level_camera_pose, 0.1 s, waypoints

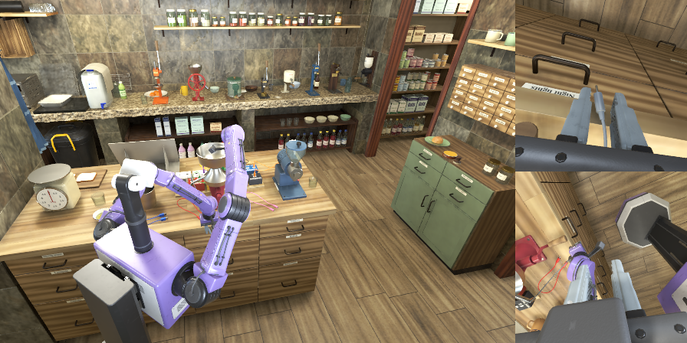R -103 710 1077, -5 100 0, 2 0 -100, 26. L -245 1127 1189, -5 99 16, -96 0 -28, 26. Base. Camera 1128, 1 53 85, 100 -1 0
R474677519495600500502500400026 L439782547495599516404500472026 B500500500

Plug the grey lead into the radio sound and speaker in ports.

L438784549495599515404500470026
